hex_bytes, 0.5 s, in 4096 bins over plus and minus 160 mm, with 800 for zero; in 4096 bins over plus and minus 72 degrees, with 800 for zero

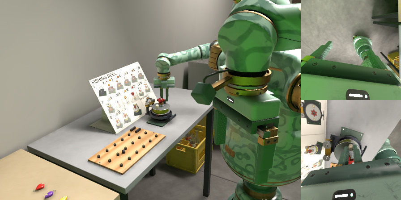R 56 558 1367, 0 100 0, 100 0 -5, 15. L 141 270 393, 0 100 0, -29 0 96, 110. Base. Camera 670, -1 38 92, 100 4 0

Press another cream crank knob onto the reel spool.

7FC80C7FA8007FE7FEB9A800800800800800800000800800800
